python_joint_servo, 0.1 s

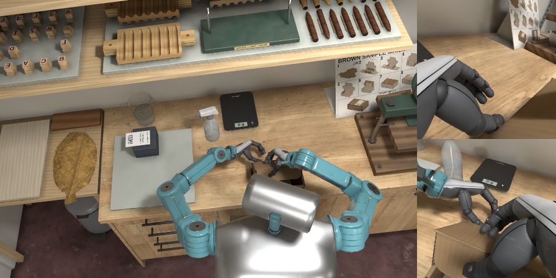R joints 49 31 -50 124 45 -84 77, 419 -33 146, -18 49 -85, 98 7 -16, 54, tips 16 10 124, 21 77 125, 5 81 125. L joints 59 29 -74 78 105 -28 15, 521 -8 61, -29 -76 -59, -94 35 0, 29, tips 15 -25 124, 21 -69 125, 4 -69 125. Torso joints 385. Base. Camera -391 107 1676, 53 6 -84, -1 -100 -8
right.servo_j([0.856, 0.544, -0.865, 2.170, 0.792, -1.470, 1.342])
right.gripper.move(0.054)
right.move_thumb(0.016, 0.010, 0.124)
right.move_index(0.021, 0.077, 0.125)
right.move_middle(0.005, 0.081, 0.125)
left.servo_j([1.023, 0.513, -1.292, 1.355, 1.831, -0.483, 0.268])
left.gripper.move(0.029)
left.move_thumb(0.015, -0.025, 0.124)
left.move_index(0.021, -0.069, 0.125)
left.move_middle(0.004, -0.069, 0.125)
torso.move(0.385)
base.move(0.000, 0.000, 0.000)

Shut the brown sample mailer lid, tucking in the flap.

right.servo_j([0.791, 0.577, -0.894, 2.244, 0.636, -1.404, 1.352])
right.gripper.move(0.037)
right.move_thumb(0.015, 0.019, 0.124)
right.move_index(0.021, 0.076, 0.125)
right.move_middle(0.005, 0.079, 0.125)
left.servo_j([1.024, 0.512, -1.291, 1.352, 1.831, -0.484, 0.267])
left.gripper.move(0.030)
left.move_thumb(0.015, -0.024, 0.124)
left.move_middle(0.004, -0.070, 0.125)
